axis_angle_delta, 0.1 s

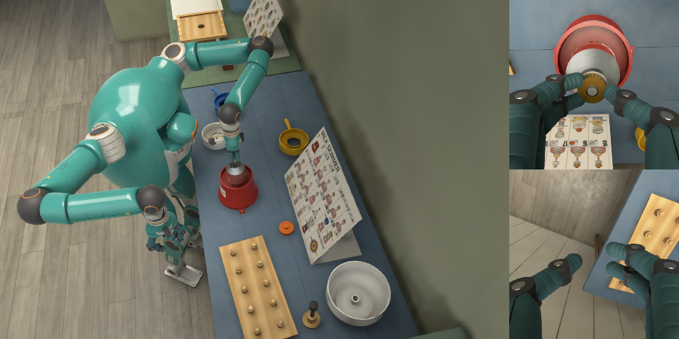R 332 -417 322, -1 1 -100, 50 87 0, 24, tips 0 -21 145, 12 20 146, -12 20 146. L 334 33 213, 0 -1 -100, -49 87 -1, 18, tips 0 18 145, 12 -18 146, -12 -16 146. Base. Camera 862 -899 1470, -27 57 -78, 92 39 -4

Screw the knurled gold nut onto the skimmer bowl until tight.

right position: -0.1 0.0 0.0; gripper: 2.4; thumb: 0.0 0.0 0.0; index: 0.0 0.0 0.0; middle: 0.0 0.0 0.0
left position: -0.1 0.0 0.0; rotation: 0.01 0.05 1.00 1.2; gripper: 0.3; thumb: 0.0 -2.3 -1.1; index: 0.0 1.8 -0.7; middle: 0.0 1.9 -0.8
